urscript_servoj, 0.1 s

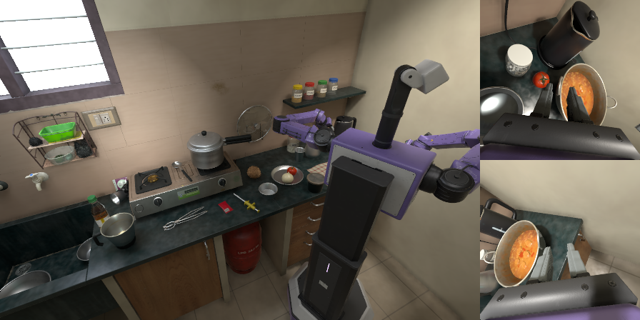R joints 113 15 46 89 55 22 93, 649 9 194, 61 42 -67, 24 -91 -35, 30. L joints 130 92 43 103 74 43 28, 567 470 215, 71 -13 -70, 27 -86 44, 30. Torso joints 818. Base. Camera -890 -221 974, 54 63 -55, 74 -68 -5
servoj([1.9738, 0.2695, 0.8102, 1.5517, 0.9643, 0.3832, 1.6176]) # right
rq_move(174) # right
servoj([2.2685, 1.6142, 0.7457, 1.8050, 1.2944, 0.7575, 0.4956]) # left
rq_move(174) # left
set_torso([0.818])
set_base([0.000, 0.000, 0.0000])

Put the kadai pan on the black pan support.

servoj([1.7759, 0.2954, 1.0241, 1.5661, 0.4813, 0.5666, 1.9214]) # right
servoj([2.2609, 1.6440, 0.7078, 1.7588, 1.5723, 0.6749, 0.2408]) # left
set_base([0.000, 0.000, 0.0005])
